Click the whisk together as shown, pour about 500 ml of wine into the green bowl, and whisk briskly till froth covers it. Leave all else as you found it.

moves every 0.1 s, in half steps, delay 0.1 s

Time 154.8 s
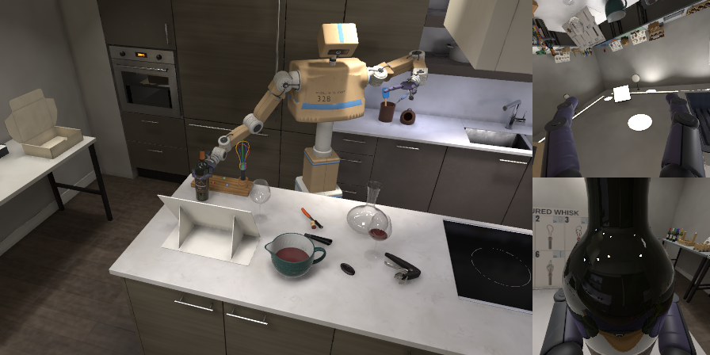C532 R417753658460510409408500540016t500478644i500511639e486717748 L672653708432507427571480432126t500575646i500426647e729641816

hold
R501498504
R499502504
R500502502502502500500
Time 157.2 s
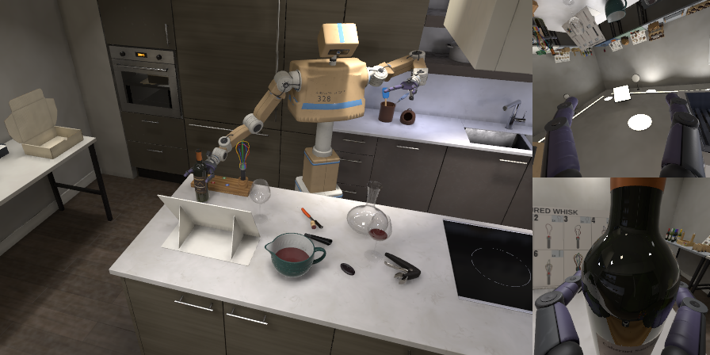C532 R417754658460509409409500541110t500441646i500568645e486716747 L673653708432507427571480432126t500575646i500426647e729641816

Ri500492501
R504496509
R507494516
R512494527
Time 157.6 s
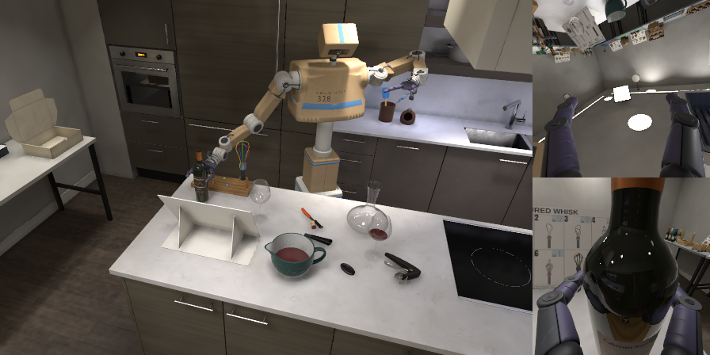C532 R417754659460509409409500541098t500442646i500557646e487717748 L673653708432507427571480432126t500575646i500426647e729641816

R516494539
R518488545
R521484550
R525474559
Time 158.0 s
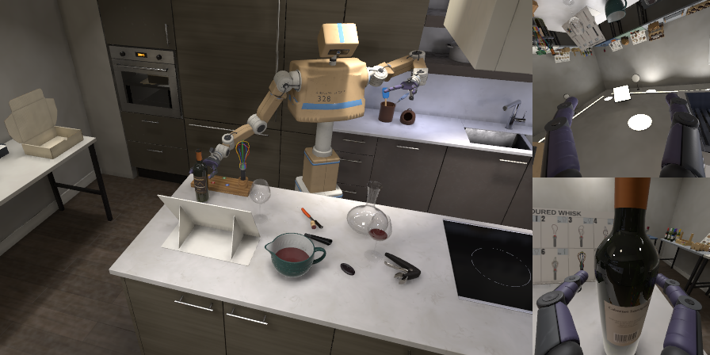C532 R421752667459510409409500541098t500442646i500557646e492721755 L673653708432507427571480432126t500575646i500426647e729641816

R530462566500498500500
R528450566
R525438559498494502500
R522424548498490502500
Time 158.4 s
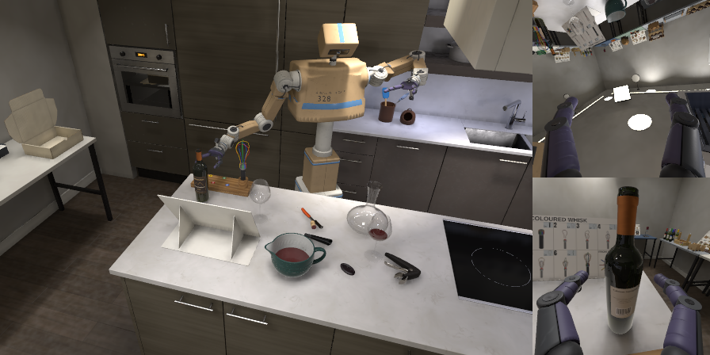C532 R427744681460511409408500540098t500442646i500557646e501724769 L673653708432507427571480432126t500575646i500426647e729641816

R518412539498488500500
R517408535498488500500
R515404534498486500500
R515404534498486500500
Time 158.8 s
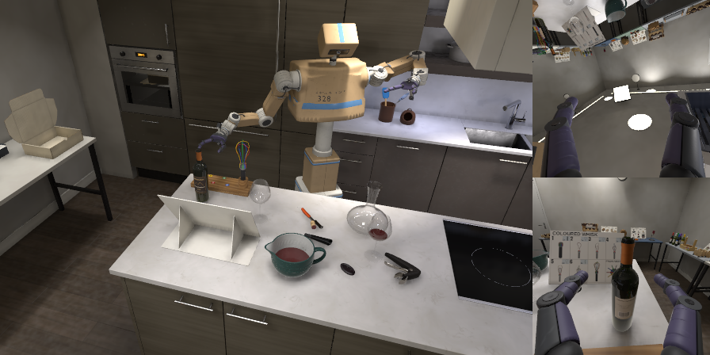C532 R431725689467510406406500533098t500442646i500557646e502721780 L673653708432507427571480432126t500575646i500426647e729641816

R515406532498486500500
R515404532500486502500
R513406532500486502500
R513408532498488500500
